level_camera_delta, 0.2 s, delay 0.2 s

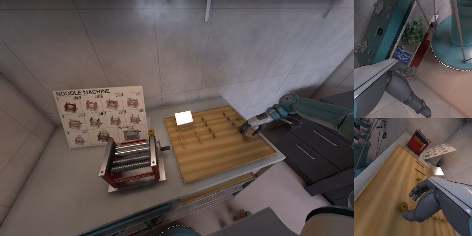R 389 502 405, 0 100 0, -100 0 5, 40, tips 15 19 125, 24 74 126, 6 74 125. L -307 749 -227, -14 89 -44, 6 -43 -90, 96, tips 15 12 123, 21 -106 124, 4 -106 125. Base. Head -17 43. Camera 1359, 0 69 73, 100 0 0

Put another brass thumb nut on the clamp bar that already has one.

R500530501500500500499t500500500i500500500m500500500 L500500500t500500500 B500500500
